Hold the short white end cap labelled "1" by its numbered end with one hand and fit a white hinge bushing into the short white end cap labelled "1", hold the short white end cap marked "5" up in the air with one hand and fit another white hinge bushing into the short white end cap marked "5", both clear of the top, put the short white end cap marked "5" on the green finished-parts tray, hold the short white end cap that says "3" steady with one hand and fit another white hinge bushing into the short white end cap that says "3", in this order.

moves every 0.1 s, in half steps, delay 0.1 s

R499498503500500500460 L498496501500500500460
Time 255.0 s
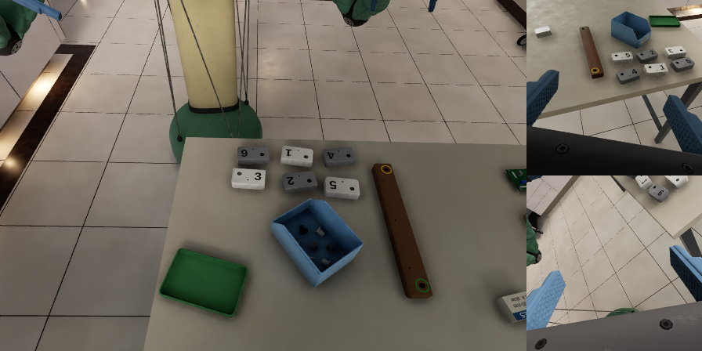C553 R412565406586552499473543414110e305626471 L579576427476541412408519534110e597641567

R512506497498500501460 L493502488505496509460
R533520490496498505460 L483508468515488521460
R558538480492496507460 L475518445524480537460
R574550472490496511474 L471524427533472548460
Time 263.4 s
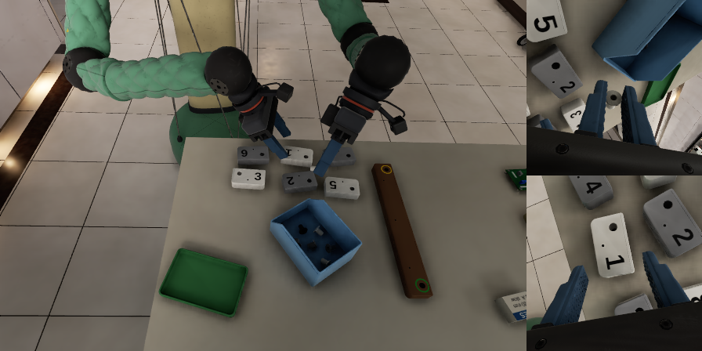C553 R518630370557582492486500401058e384626435 L531615342460579453466440428016e578623478

L500504544452554477500
L500506544450554474500
L501506546449552472500
L501506546448548471500e527516561
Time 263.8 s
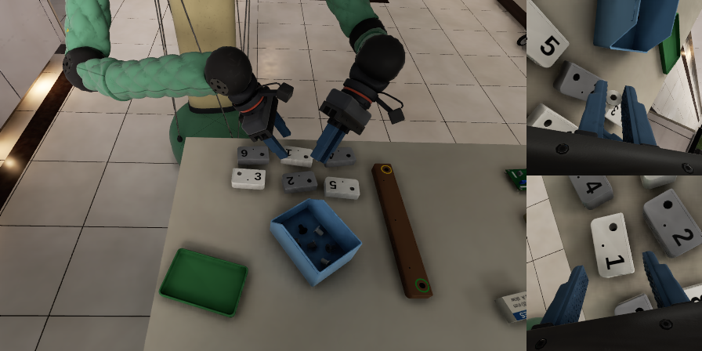C553 R518630370557582492486500401058e384626435 L532617351453568444433431473016e588627493

L500506544448546471500e522516561
L501508546446546467500
L503508545445542465500
L501510546444540464500
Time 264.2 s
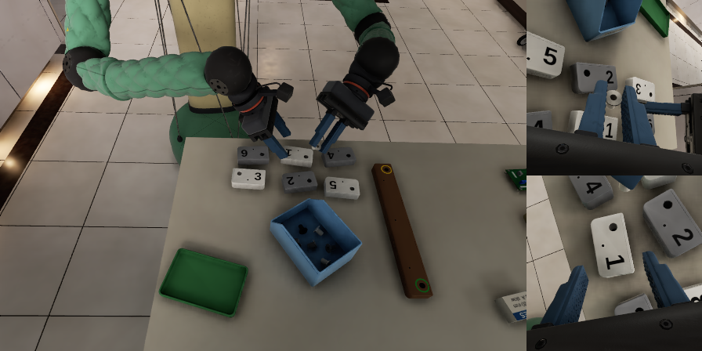C553 R518630370557582492486500401058e384626435 L533619360447556436417449523016e596629508

L500508544445536465500
L500508544444534464500
L502506538451528468500
L501504530462520476500
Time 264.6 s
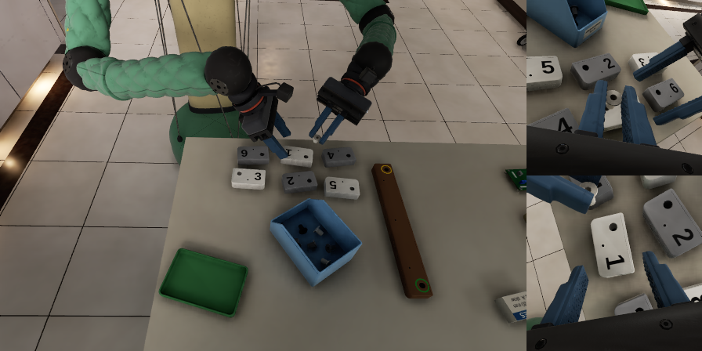C553 R518630370557582492486500401058e383626435 L534622369443543430420488558016e602629523

L499500517476512486500
L498498508490504494500
hold
hold
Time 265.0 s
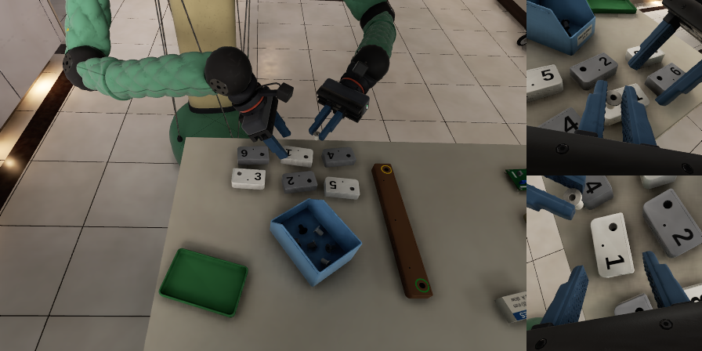C553 R518630370557582492486500401058e383626435 L534622372441537428424504564016e605629529

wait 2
R497496502
R494496501
L498496501
hold
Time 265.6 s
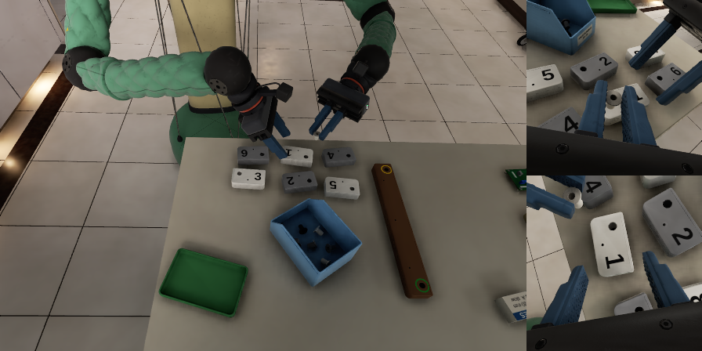C553 R517630370557582492486500401058e383626435 L534622372441538428424504564016e605629529

hold
R502514503e514512508
R506532503
R513540502
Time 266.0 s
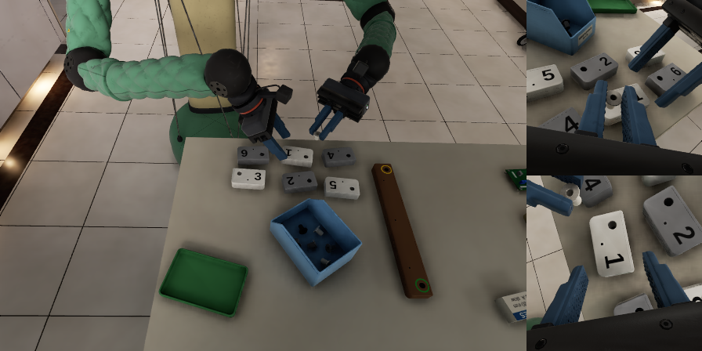C553 R518632370557582492486500401058e384627436 L534622372441538428424504564016e605629529

R516530500499502498500
R512520500
R504504502 L497496502
hold
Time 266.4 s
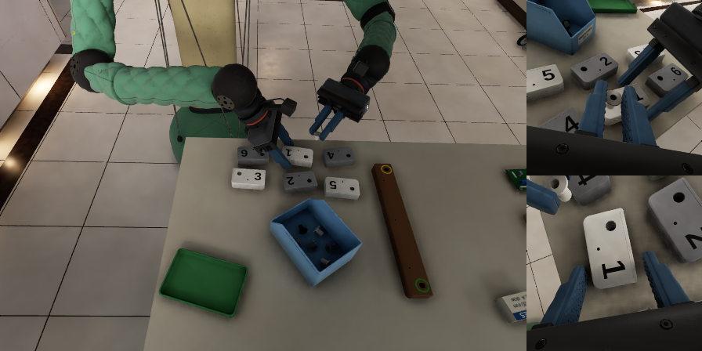C553 R521638370557582491485500401058e386630438 L534622372441538428424504564016e605629529

hold
R498498501500500500460 L485506486505500501500
R498498501500500500460 L473518470509498504500
R498496501500500500460 L473530470
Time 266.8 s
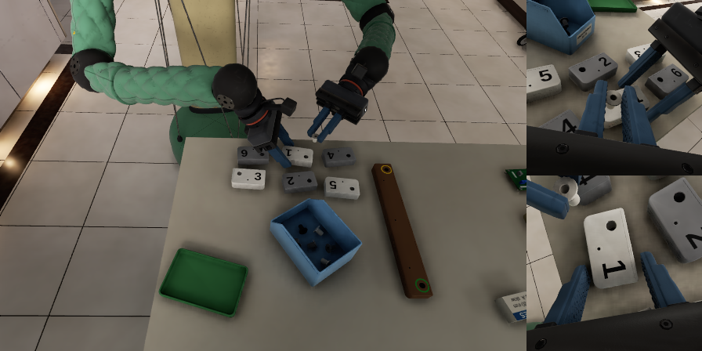C553 R521638370557582491485500401044e386630438 L532623370441539429424501564016e604630527

R497496502500500500490 L482534481503498501500
R498496504500500500490 L489520493
R499496503500500500490
R499496503
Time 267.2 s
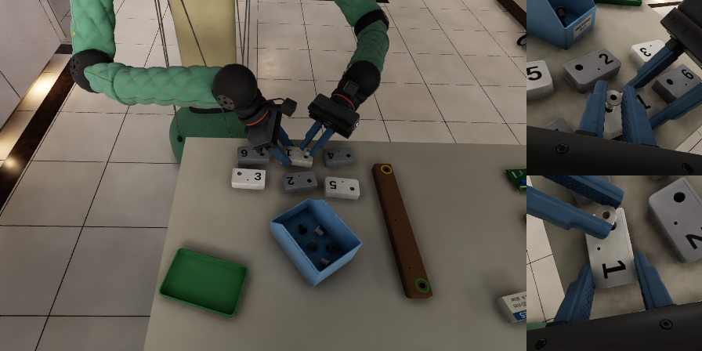C553 R521638370557582491485500401041e386630438 L529630366441540429423499564016e599633523

hold
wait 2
L500500500499500503500
L501504502500498504500
L499504503
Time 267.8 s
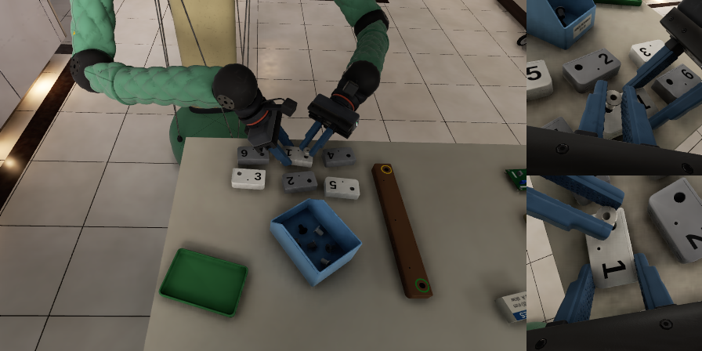C553 R521638370557582491485500401041e386630437 L529630366441539429423499564016e599633523

R497496502 L498502501
L498502501
L497502502
hold
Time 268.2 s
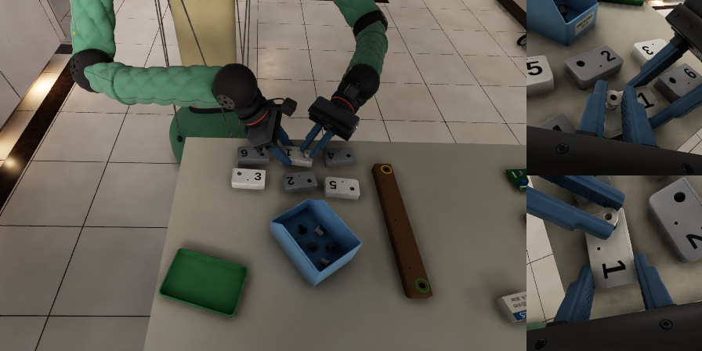C553 R521638370557582491485500401041e386630437 L530631366441539429422497563016e599634523

hold
hold
R498496501
L499500503
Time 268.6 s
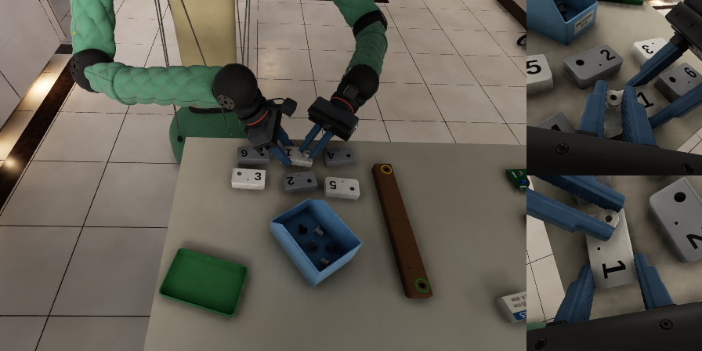C553 R521638370557582491485500401041e386630437 L529631366441539429422497563016e598634524

L499500503500500500500
hold
hold
L498496501500500500510
hold
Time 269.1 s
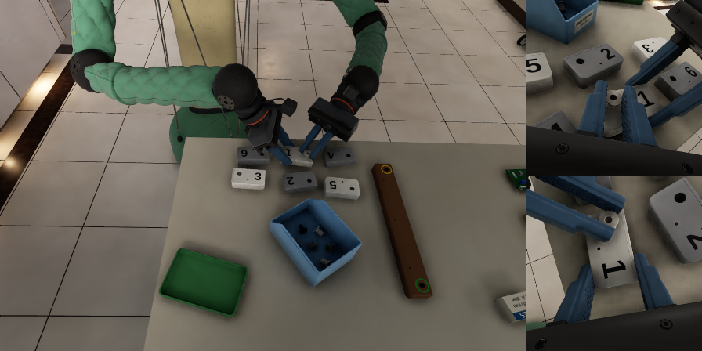C553 R521638370557582491485500401041e386630437 L529632366441538429422497563016e598634524

hold
hold
L499496503499500498500
L499494503498500497500
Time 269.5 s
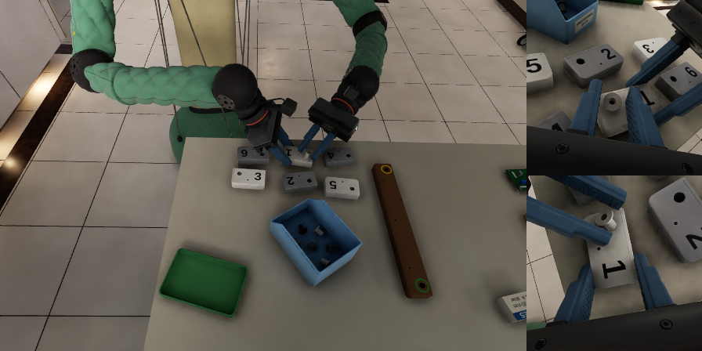C553 R521638370557582491485500401041e386630437 L529632366441538429422497563026e598634524

L499492505497500495500
hold
hold
L498496501
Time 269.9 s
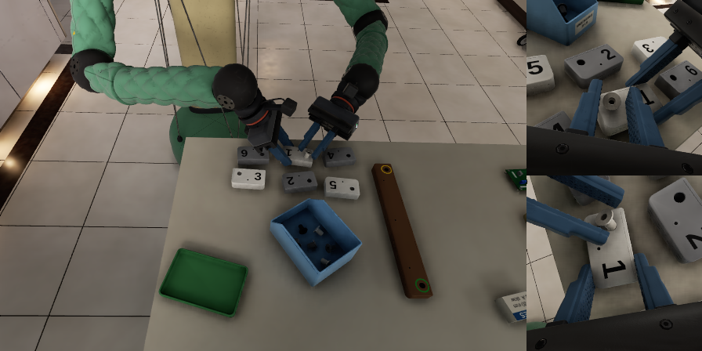C553 R521638370557582491485500401041e386630437 L530631366442539428422500563026e599634524

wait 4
L497494502
hold
hold
hold
L500496504498502508500
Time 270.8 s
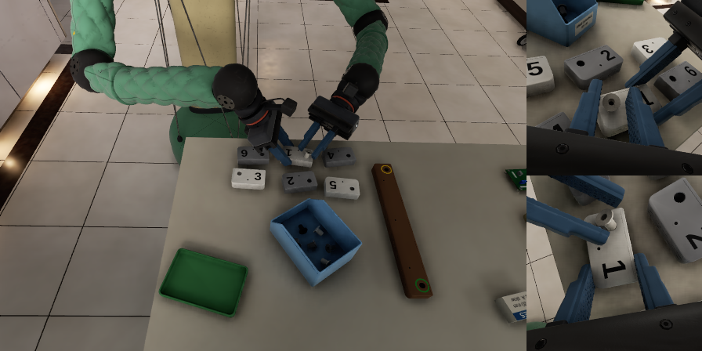C553 R521638370557582491485500401041e386630437 L530631366442539429422500563026e599634524

L503498505497504515500
L503498505498504520500
L502496503497504515500
L500498504499504510500
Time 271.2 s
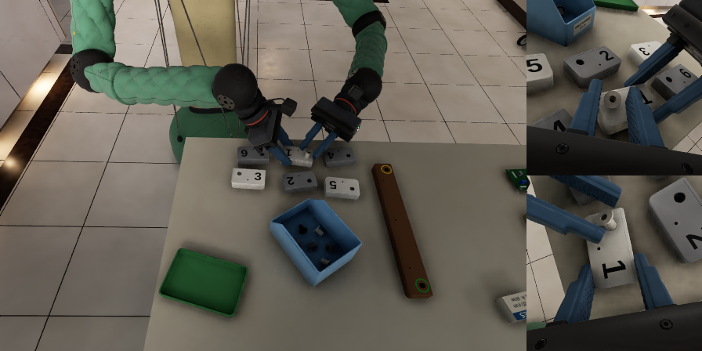C553 R521638370557582491485500401041e386630437 L530631367437532429424493565026e598635526

hold
L497496502
hold
L498496501500500500474
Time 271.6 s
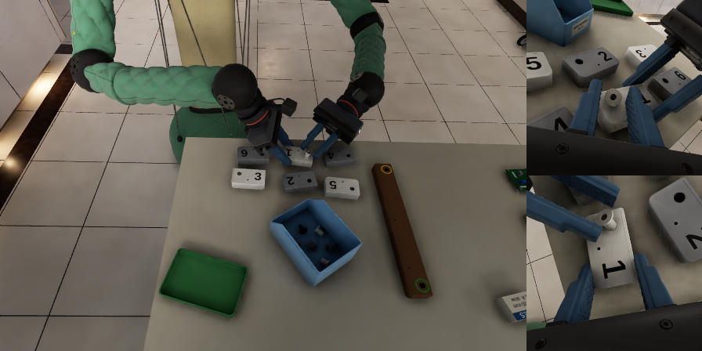C553 R521638370557582491485500401041e386630437 L531631367434529430426490566026e597637526

hold
hold
hold
hold
L498492504503498494500
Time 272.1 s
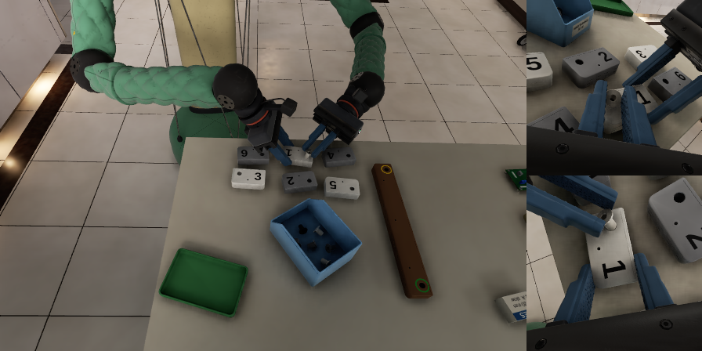C553 R521638370557582491485500401041e386630437 L531631367434529430426490566017e597637526

L497488502510498485500
L496488500517500478500
L495490499521500473500
L495496499524500470500
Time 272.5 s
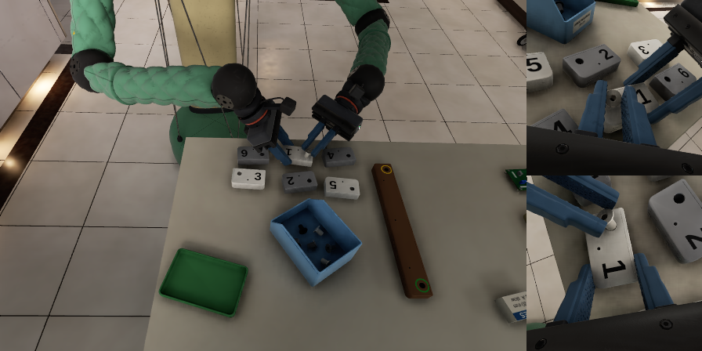C553 R520638370557581491485500401041e385630438 L530630367438540432424493565017e601631523

L495496499526498469500
L496496500520498474500
L496494500515500482500
L498494501508500490500
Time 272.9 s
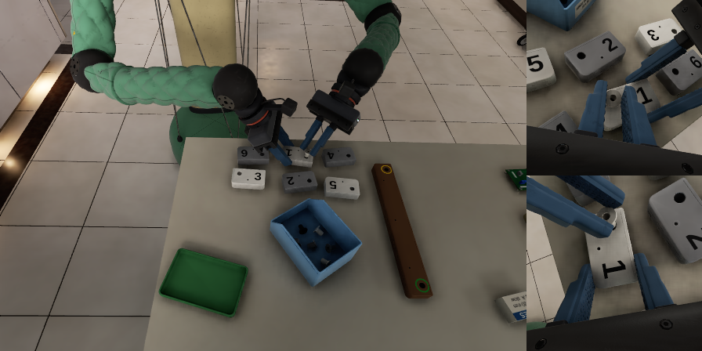C553 R521638370557582491485500401041e386630437 L530630366449562440423498563017e604623514

hold
hold
hold
L497498502501504495500
L496500500503506489500
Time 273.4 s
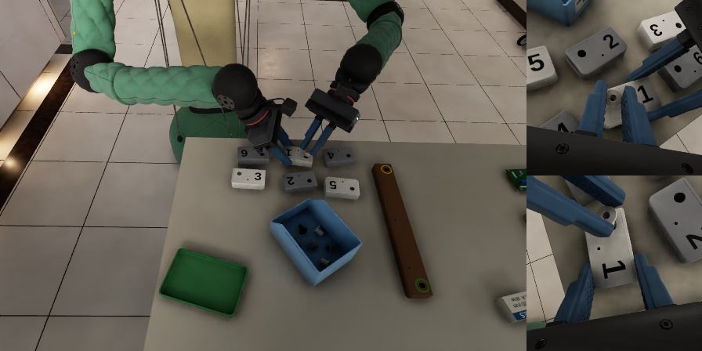C553 R521638370557582491485500401041e386630437 L530630366452566442423499563017e605621511

L496500500502504492500
L496500500
L497502502
L498502504
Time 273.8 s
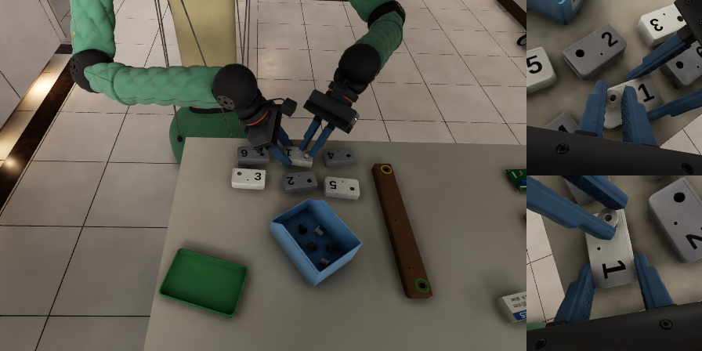C553 R521638370557582491485500401041e386630437 L529631366454569445424502566017e605620509

hold
hold
hold
L498500501
L498504501500502500500
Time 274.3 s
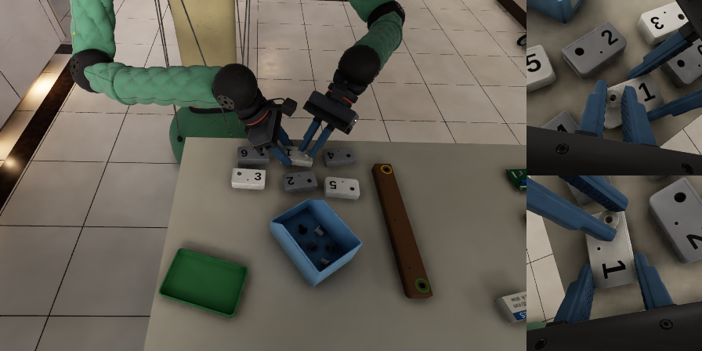C553 R521638370557582492485500401041e386630437 L529631366454569445424502565017e605620509

L499508503
L499508503
L498506501
hold
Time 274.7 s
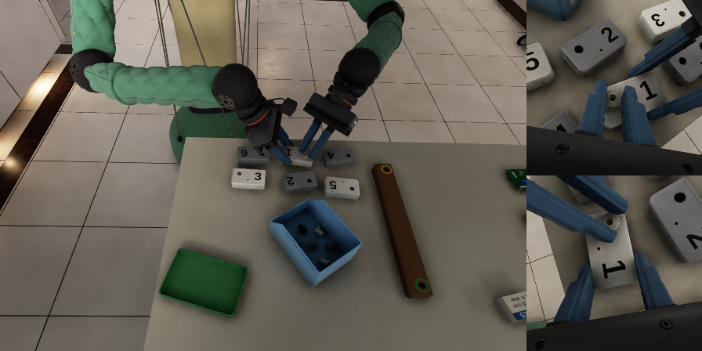C553 R521638370557582491485500401041e386630437 L529633366453569445425502566017e604621510

hold
L498502501500500500510
L498502501500500500507
hold
hold
